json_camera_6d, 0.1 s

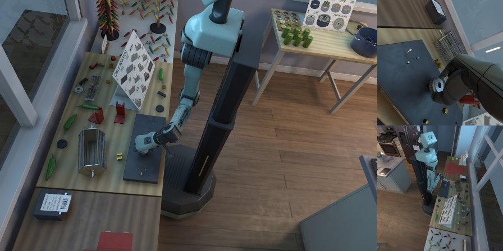R -242 126 1444, -21 25 94, -97 8 -24, 26, tips 20 24 149, 20 86 150, 8 54 76, -14 51 67. Base. Camera 1352, 15 -56 -81
{"arm": {"position": [-0.242, 0.126, 1.444], "rotation": [0.140, 0.965, -0.223, -0.967, 0.084, -0.240], "gripper": 0.026, "thumb": [0.020, 0.024, 0.149], "index": [0.020, 0.086, 0.150], "middle": [0.008, 0.054, 0.076], "ring": [-0.014, 0.051, 0.067]}, "base": [0.000, 0.000, 0.000]}

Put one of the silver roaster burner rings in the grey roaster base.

{"arm": {"position": [-0.235, 0.134, 1.440], "rotation": [0.138, 0.965, -0.223, -0.967, 0.082, -0.242], "gripper": 0.011, "thumb": [0.022, 0.050, 0.142], "index": [0.023, 0.062, 0.143], "middle": [0.008, 0.054, 0.076], "ring": [-0.014, 0.051, 0.067]}, "base": [0.000, 0.000, 0.000]}
